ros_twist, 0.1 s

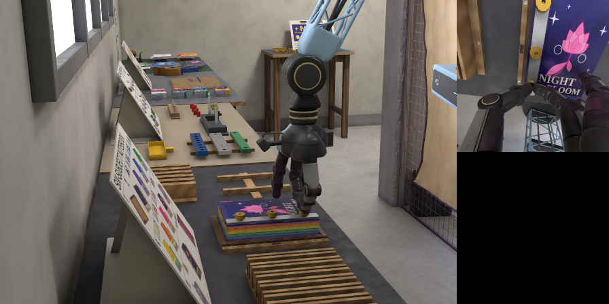R 537 365 87, -1 1 -100, 33 -94 -1, 0, tips 0 -13 173, 30 95 176, 0 10 175, -30 102 174. Camera 561 1594 526, 11 -96 -26, -99 -10 -2

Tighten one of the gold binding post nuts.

twist: {linear: {x: 0.000, y: 0.000, z: 0.000}, angular: {x: -0.03, y: -0.01, z: -1.99}}
gripper: {position: 0.000}
thumb: {thumb_x: 0.000, thumb_y: 0.000, thumb_z: 0.000}
index: {index_x: 0.000, index_y: 0.000, index_z: 0.000}
middle: {middle_x: 0.000, middle_y: 0.000, middle_z: 0.000}
ring: {ring_x: 0.000, ring_y: 0.000, ring_z: 0.000}
